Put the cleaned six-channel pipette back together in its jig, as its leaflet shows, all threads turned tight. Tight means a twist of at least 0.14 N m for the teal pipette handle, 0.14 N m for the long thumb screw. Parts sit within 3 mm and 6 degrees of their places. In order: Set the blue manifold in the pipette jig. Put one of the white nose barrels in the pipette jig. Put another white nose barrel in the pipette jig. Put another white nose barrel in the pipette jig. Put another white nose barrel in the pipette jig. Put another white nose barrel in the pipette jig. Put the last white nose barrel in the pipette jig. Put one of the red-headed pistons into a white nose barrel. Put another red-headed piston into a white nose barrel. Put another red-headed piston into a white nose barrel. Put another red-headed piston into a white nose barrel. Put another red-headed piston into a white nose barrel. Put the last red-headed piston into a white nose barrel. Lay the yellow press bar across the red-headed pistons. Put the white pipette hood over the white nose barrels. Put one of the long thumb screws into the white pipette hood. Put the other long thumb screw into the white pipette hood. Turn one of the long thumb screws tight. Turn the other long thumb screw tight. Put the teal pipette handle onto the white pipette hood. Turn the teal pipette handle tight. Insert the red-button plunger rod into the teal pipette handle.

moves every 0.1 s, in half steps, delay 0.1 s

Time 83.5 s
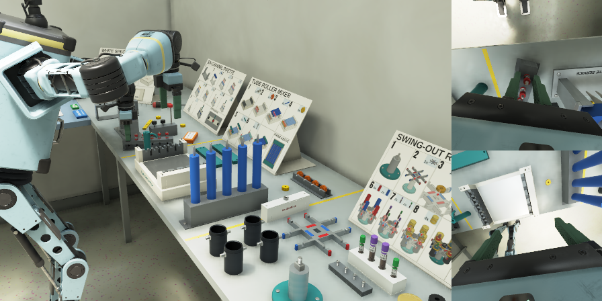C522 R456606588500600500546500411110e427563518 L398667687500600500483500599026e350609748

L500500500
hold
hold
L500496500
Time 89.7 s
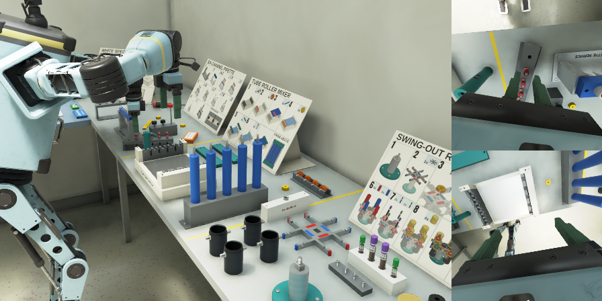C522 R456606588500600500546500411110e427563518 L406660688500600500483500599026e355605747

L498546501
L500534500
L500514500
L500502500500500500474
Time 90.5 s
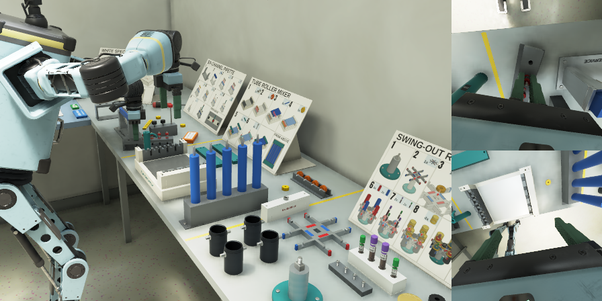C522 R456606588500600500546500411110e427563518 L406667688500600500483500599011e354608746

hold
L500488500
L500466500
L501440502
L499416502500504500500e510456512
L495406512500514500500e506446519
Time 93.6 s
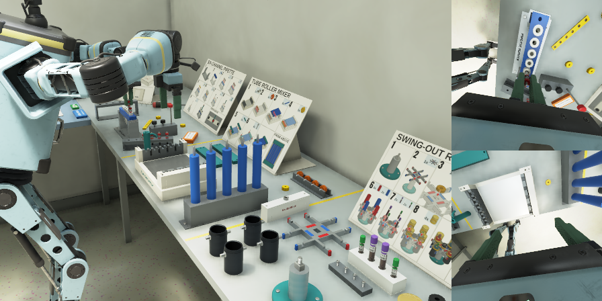C522 R456606588500600500546500411110e427563518 L393642723500600500589500546011e328591764

L501530502
L500524500
hold
hold
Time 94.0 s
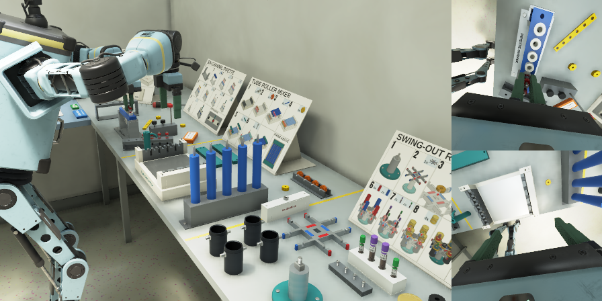C522 R456606588500600500546500411110e427563518 L393646723500600500589500546011e328593764

hold
L500502500500502500514
hold
L500502500500500500500
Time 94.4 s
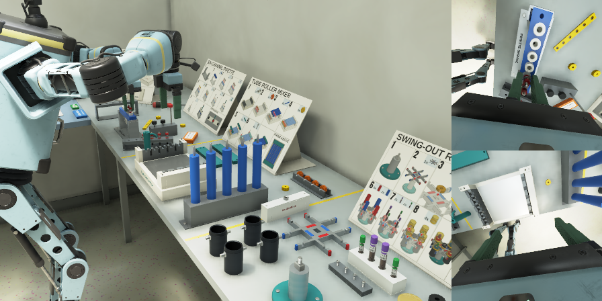C522 R456606588500600500546500411110e427563518 L393647723500600500589500546025e328593764

hold
L500486500
L499462498
L503442495500494500500
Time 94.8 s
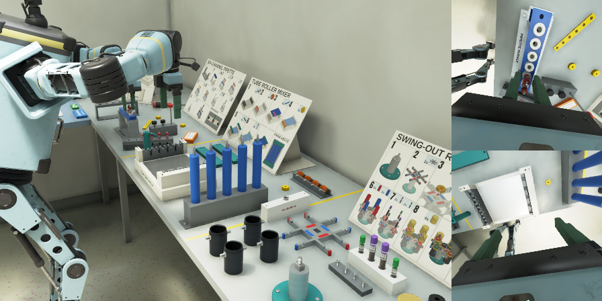C522 R456606588500600500546500411110e427563518 L393643723500600500589500546025e328591764

L509434487500486500500e519470501
L517448474500472500500
L527480459500454500500
L534508446500440500500
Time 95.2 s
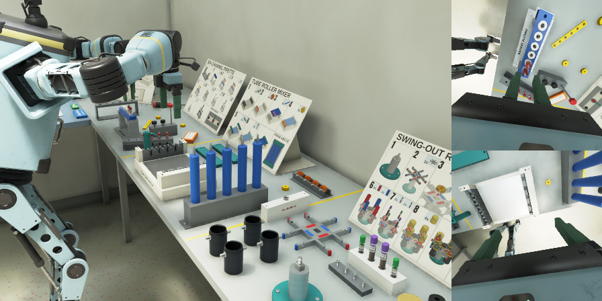C522 R456606588500600500546500411110e427563518 L397633717500600500577500564025e335588763

L538524439500434500500
L540528436500430500500
L540530436500428500500
L540530436502428499500e561522459
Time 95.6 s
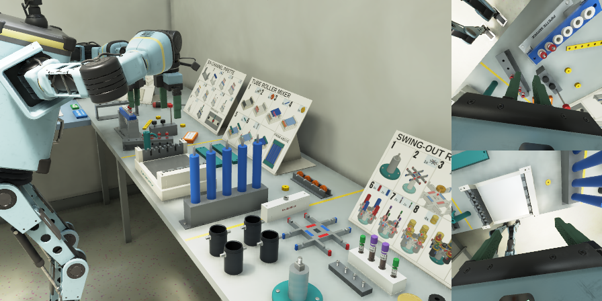C522 R456606588500600500546500411110e427563518 L405639703500600500535500594025e349593755

L540530436502430499500e558520456
L536542444499438498500
L527562457499452498500
L516566475500470500500
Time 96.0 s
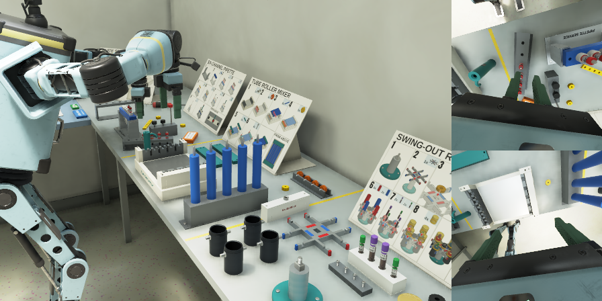C522 R456606588500600500546500411110e427563518 L413648691500600500490500599025e359600746

L507554490500486500500
L501534498
L499516498
hold
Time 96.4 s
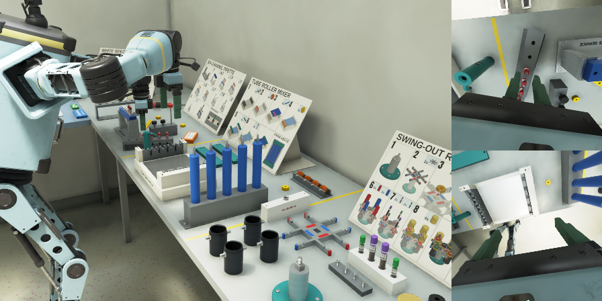C522 R456606588500600500546500411110e427563518 L414657690500600500483500599025e359604744

hold
hold
L501520502
L501542502
L501550502
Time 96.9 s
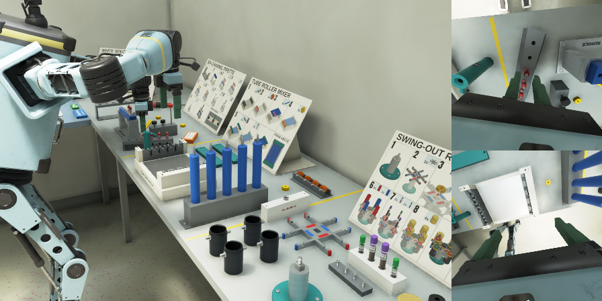C522 R456606588500600500546500411110e427563518 L414661690500600500484500599025e358606744

L500540500
L500524500
L500508500500500500475
hold
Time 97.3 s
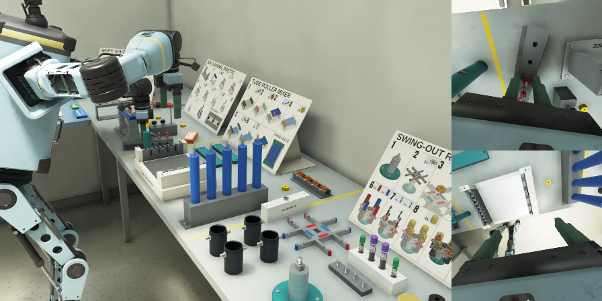C522 R456606588500600500546500411110e427563518 L414667690500600500484500599023e357609743

hold
L500500500
L500496500
L500478500
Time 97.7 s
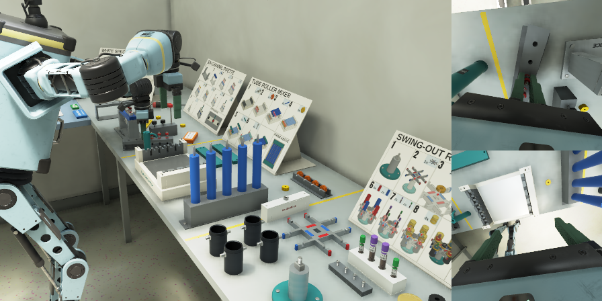C522 R456606588500600500546500411110e427563518 L414667690500600500484500599011e357609743

L501456502e505474509
L500438506500504500500e506464513
L498428515500512500500e501462518
L494434535500526500500e489462526
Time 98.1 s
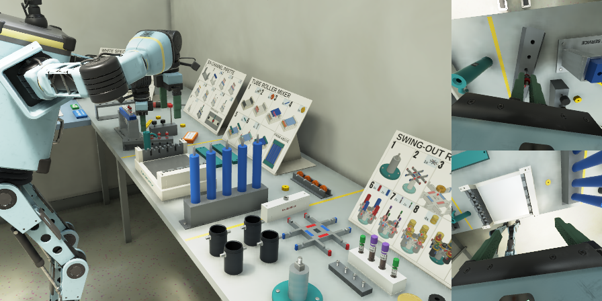C522 R456606588500600500546500411110e427563518 L414654691500600500488500599011e358602746

L492446557500542500500e475462534
L491452569500552500500e465462537
L488454574499556502500e461462538
L485452575499558502500
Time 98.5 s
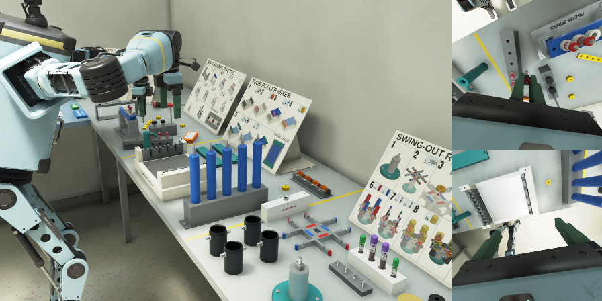C522 R456606588500600500546500411110e427563518 L412643706500600500524500597011e351594754

L480452573500558500500
L474450568500560500500
L465452565500560500500
L453454553500558500500
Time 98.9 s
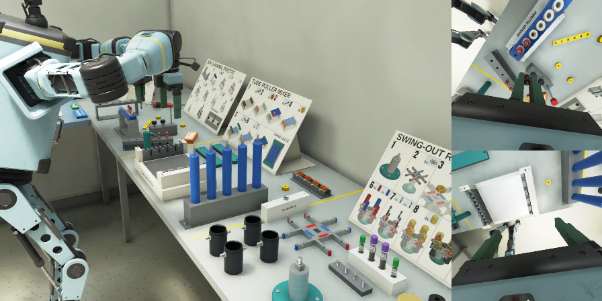C522 R456606588500600500546500411110e427563518 L406632721500600500564500577011e340587761

L443458542500554500500
L441470526501544502500
L448486513501532502500
L462520505501520502500
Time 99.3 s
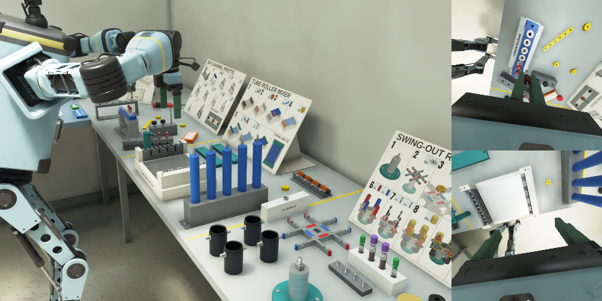C522 R456606588500600500546500411110e427563518 L394626727500600500586500552011e328584765

L476550503500512500500
L490554501500506500500e484514501
L496542501
L500522500
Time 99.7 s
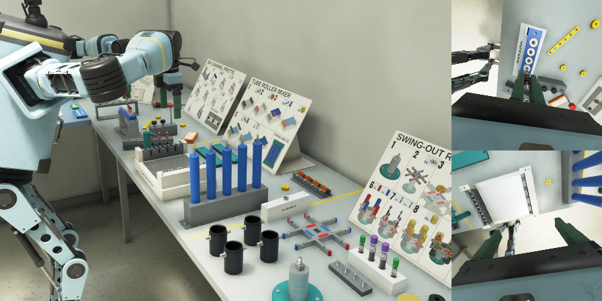C522 R456606588500600500546500411110e427563518 L391635728500600500589500546011e324586766

hold
hold
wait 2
L501510498
L503522497
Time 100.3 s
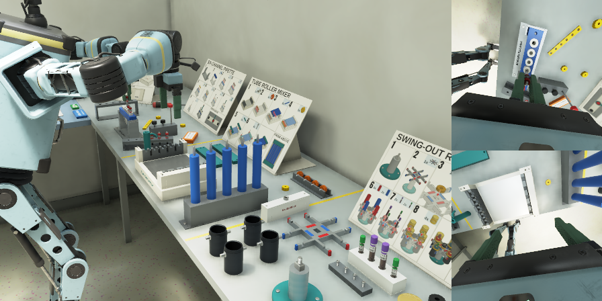C522 R456606588500600500546500411110e427563518 L391637728500600500588500547011e324587766

L504530499
L502532499
L500534500
L499530502
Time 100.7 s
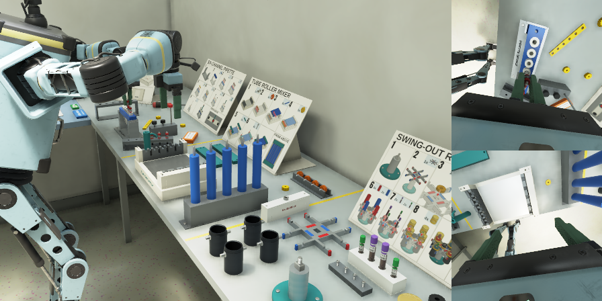C522 R456606588500600500546500411110e427563518 L391643727500600500589500547011e324590765

L498518501
hold
hold
L500500500500500500514
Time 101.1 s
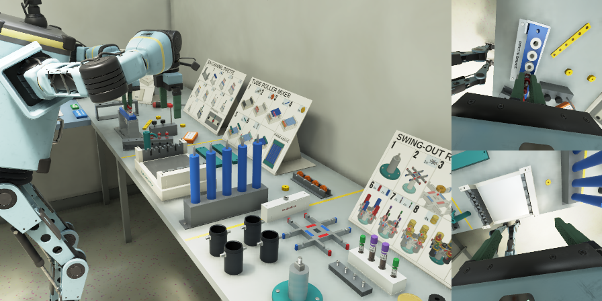C522 R456606588500600500546500411110e427563518 L391646727500600500588500547011e323591765

hold
hold
hold
L500486500
